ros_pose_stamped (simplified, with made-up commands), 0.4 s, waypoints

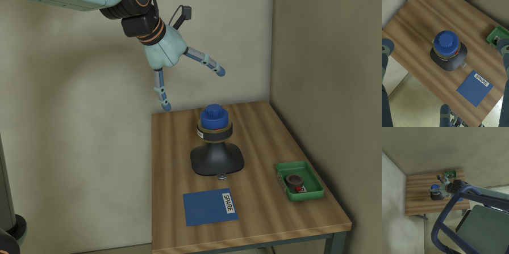R 306 399 291, 37 45 -81, 28 -89 -36, 142, tips 0 -82 146, 71 41 146, -71 41 147. Base. Camera 311 -345 584, -1 87 -50, 100 -4 -8
pose: {position: {x: 0.3061, y: 0.3990, z: 0.2905}, orientation: {x: -0.947, y: -0.098, z: -0.219, w: 0.212}}
gripper: {position: 0.1421}
thumb: {thumb_x: 0.0000, thumb_y: -0.0824, thumb_z: 0.1465}
index: {index_x: 0.0715, index_y: 0.0411, index_z: 0.1463}
middle: {middle_x: -0.0711, middle_y: 0.0407, middle_z: 0.1466}
base: {forward: 0.0000, left: 0.0000, turn_left: 0.000}

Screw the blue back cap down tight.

pose: {position: {x: 0.2964, y: 0.3877, z: 0.2929}, orientation: {x: -0.945, y: -0.099, z: -0.227, w: 0.216}}
gripper: {position: 0.1418}
thumb: {thumb_x: 0.0000, thumb_y: -0.0826, thumb_z: 0.1463}
index: {index_x: 0.0713, index_y: 0.0412, index_z: 0.1464}
middle: {middle_x: -0.0713, middle_y: 0.0407, middle_z: 0.1465}
